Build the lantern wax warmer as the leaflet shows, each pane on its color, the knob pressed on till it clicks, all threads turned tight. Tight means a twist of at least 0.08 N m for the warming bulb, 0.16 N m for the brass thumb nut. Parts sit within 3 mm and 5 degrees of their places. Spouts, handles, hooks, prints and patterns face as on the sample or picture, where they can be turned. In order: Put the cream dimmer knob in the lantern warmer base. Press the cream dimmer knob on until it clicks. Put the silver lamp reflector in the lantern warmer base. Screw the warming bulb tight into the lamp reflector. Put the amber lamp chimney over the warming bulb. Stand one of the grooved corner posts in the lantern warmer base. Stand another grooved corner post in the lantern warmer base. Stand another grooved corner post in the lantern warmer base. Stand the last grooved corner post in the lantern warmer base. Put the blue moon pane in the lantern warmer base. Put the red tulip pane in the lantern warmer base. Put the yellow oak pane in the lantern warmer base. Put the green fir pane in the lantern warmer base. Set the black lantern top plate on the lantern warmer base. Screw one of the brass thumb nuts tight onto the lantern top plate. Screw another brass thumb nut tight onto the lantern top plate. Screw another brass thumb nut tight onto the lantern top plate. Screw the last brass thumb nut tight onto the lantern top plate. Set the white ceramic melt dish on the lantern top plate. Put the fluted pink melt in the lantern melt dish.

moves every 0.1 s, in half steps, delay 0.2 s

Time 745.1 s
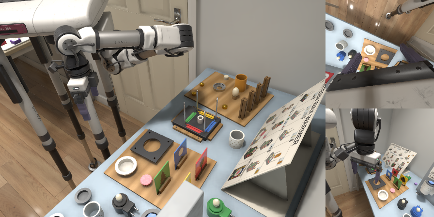C541 R433631404500600500501500600110e508598447

hold
R500494500
R500482500e500482500
R500464500e500464500
R500450500e500452500
R500446500e498450501
R500450500e498452501
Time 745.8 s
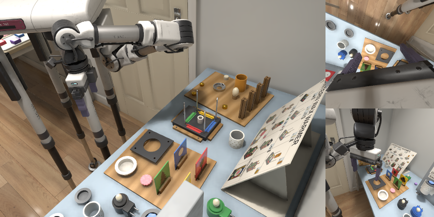C541 R433625404500600500501500600110e508595447

R500456500e500456500
R500462500e502460499
R500474500e503468498
hold
R500500500
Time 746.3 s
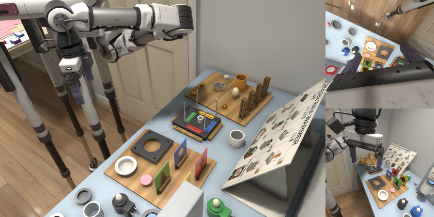C541 R433614404500600500501500600110e508583447

hold
hold
hold
R514500505500502500460
R531500511500504500460
R558502524500508500460
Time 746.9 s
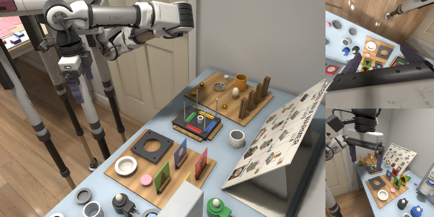C541 R433613404500600500501500600110e508581447

R583504533500512500500e551534564
R603506543500514500460e556522600
R613504547500516500460e549504631
R616504547502516499460e537494645
R616504547502516499500e523494643
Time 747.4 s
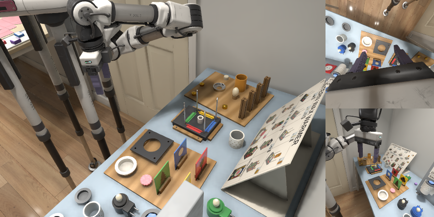C541 R449614411500600499509501600070e518587461

R616504547502516499500e512498639
R616504547500516500500e504506628
R616506547500516500500e495508619
R618504546502518499500e485500612
R618504546502518499500e481502597
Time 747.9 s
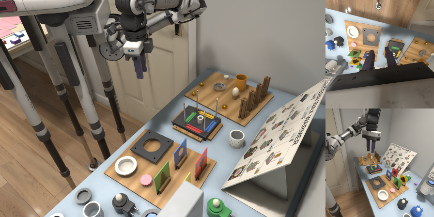C541 R479615424499600499523501597030e523587497

R616504547500518497500e475498589
R617506545499516498500e474498578
R617504545499516498500e474496565
R617504545500516500500e477496550
R612504545502516499500e479492539
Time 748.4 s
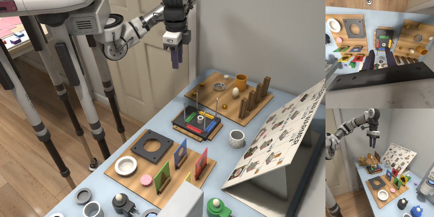C541 R509616437500600500537501593030e518588522

R599504538500514497500e488500524
R581502531500512497500e498510514
R556502520500508500500e502512506
R534502512500506500500
R516502505
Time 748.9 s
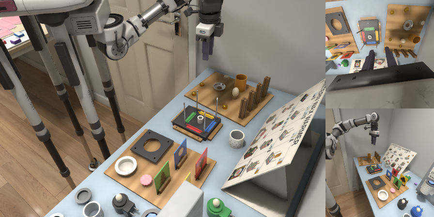C541 R535617448500600500549500587030e514588531

hold
hold
hold
hold
hold
R499498498
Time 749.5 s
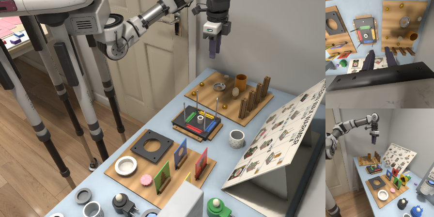C541 R540618450500600500551500586030e514590531

hold
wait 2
B497498495
B490492481
B480486465
B475482457
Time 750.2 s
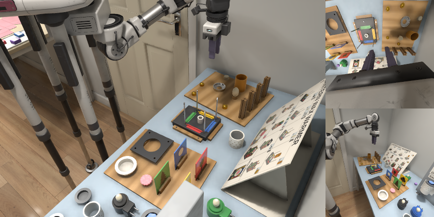C541 R539618449500600500551500586030e514589531

B478484462
B488490479
hold
hold
hold
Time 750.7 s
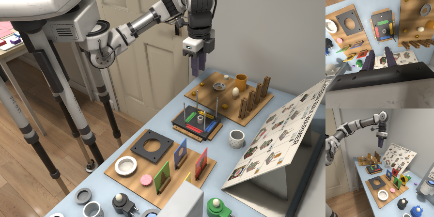C541 R523617423500600500561500579030e508589508

hold
hold
hold
R506506511500496500511
R513516523500492500500e485490526
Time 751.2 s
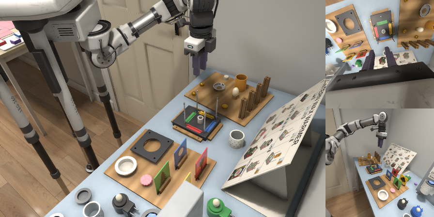C541 R524618425500600500561500579030e508589509

R525530546500484500500e473486551
R536540563500476500500e472500562
R542548576500472500500e474520565
R544552582500470500500
R546552583500468500500
